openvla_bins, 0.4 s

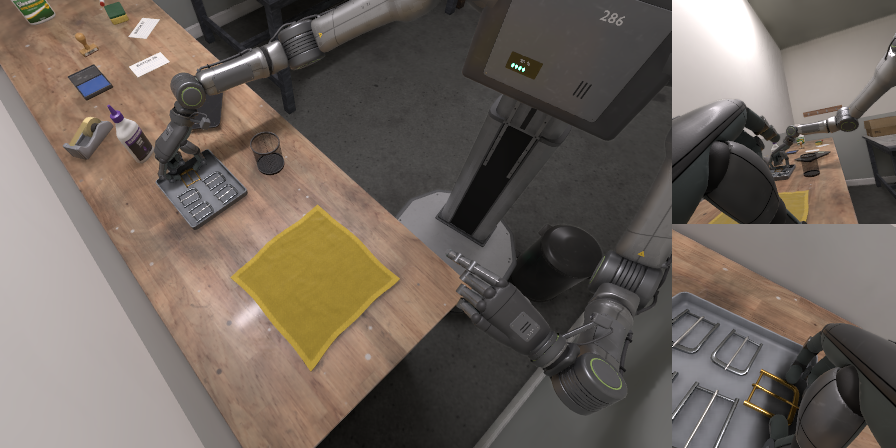R -437 -145 1049, 11 58 80, -80 54 -28, 26, tips 20 25 129, 20 84 130, 8 53 74, -12 52 66, -26 50 60. L 260 95 689, -34 -37 86, 66 56 50, 83, tips 18 13 147, 18 -124 148, 7 -52 88, -12 -48 79, -26 -46 71. Camera 846, -2 -48 -88

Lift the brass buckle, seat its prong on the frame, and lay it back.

128 126 123 128 128 128 65 128 122 130 128 136 130 128 128 130 128 127 130 128 127 129 128 128 128 128 128 128 186 128 128 128 128 128 128 128 128 128 128 128 128 128 128 128
